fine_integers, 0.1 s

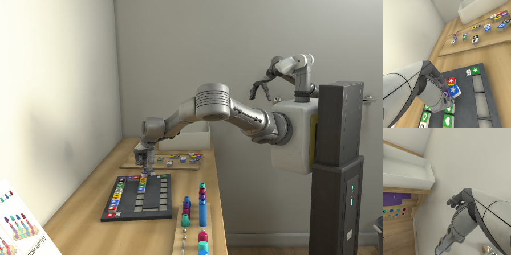R 547 -423 1061, 0 0 -100, 100 0 0, 104, tips 9 -10 133, 25 112 135, 7 113 135, -11 113 131. L 458 523 867, -1 0 -100, -97 24 1, 11, tips 15 -31 134, 16 -68 135, 7 -49 68, -12 -47 60. Base. Camera -694 1424 1349, 69 -70 -20, -72 -70 -2
54680,-42299,106124,-22193,-22198,18,10370,876,-998,13307,2489,11225,13492,652,11268,13534,-1138,11309,13135,45789,52270,86718,19271,-24744,-41,1085,1541,-3130,13394,1644,-6795,13506,727,-4873,6786,-1156,-4681,6017,0,0,0

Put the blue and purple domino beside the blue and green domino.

54686,-42318,106119,-22200,-22203,6,10370,876,-993,13308,2491,11221,13493,654,11266,13535,-1140,11305,13136,43186,55559,86734,23307,-21081,-33,0,1624,-4592,12969,1841,-5305,13034,722,-4825,6829,-1108,-4608,6054,1,-1,-2
